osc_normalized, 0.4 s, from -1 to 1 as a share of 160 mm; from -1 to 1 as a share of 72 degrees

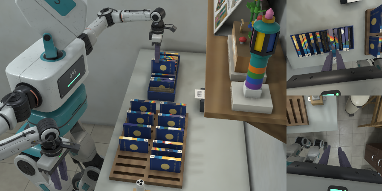R 269 -350 181, 0 0 -100, 0 -100 0, 32. L 325 545 184, 0 0 -100, 21 -98 0, 14. Base. Camera 841 -971 1191, -29 73 -62, 93 36 -1

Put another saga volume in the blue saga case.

[0.000, 0.000, 0.000, 0.000, 0.000, 0.000, 0.50, -0.001, -0.004, -0.117, 0.000, 0.000, 0.000, 1.00, 0.000, 0.000, 0.000]
